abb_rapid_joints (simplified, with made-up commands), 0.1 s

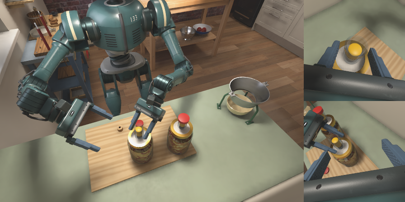R joints 58 44 -33 89 92 -73 149, 584 -190 1110, 40 70 -59, 87 -50 0, 108. L joints 49 10 -44 90 -132 64 -4, 569 -72 1014, 45 -66 -60, -82 -57 1, 60. Torso joints 426. Base. Camera 892 -128 1567, -62 22 -76, 35 94 -1
T_ROB_R: MoveAbsJ [57.7,43.9,-33.2,88.7,91.5,-73.2,149.2], v10, fine, tool0;
T_ROB_R: g_MoveTo 107.9;
T_ROB_L: MoveAbsJ [49.4,10.1,-44.4,90.2,-132.1,64.4,-4.1], v10, fine, tool0;
T_ROB_L: g_MoveTo 59.7;
Set_torso [425.7];
Set_base [0.0,0.0,0.0];

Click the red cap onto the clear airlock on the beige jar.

T_ROB_R: MoveAbsJ [57.8,44.0,-33.2,88.8,91.5,-73.2,149.3], v10, fine, tool0;
T_ROB_L: MoveAbsJ [47.9,13.7,-42.5,96.6,-130.7,67.4,-3.0], v300, fine, tool0;
